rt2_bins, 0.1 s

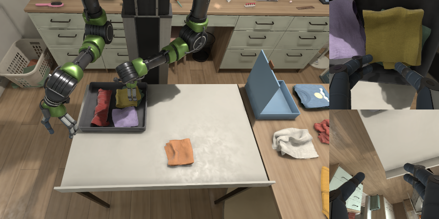R 465 -352 161, 42 0 -91, 20 98 9, 77, tips 0 -48 145, 12 46 146, -12 46 146. L 198 -81 71, 2 0 -100, -100 2 -2, 43, tips 0 30 145, 12 -30 146, -12 -30 146. Base. Camera 828 35 868, -55 5 -83, 4 100 3

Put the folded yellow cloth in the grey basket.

0 128 128 128 128 128 128 98 128 128 128 128 128 128 128 128 128 129 131 125 128 126 126 183 128 128 128 128 129 128 128 129 128 128 128 128
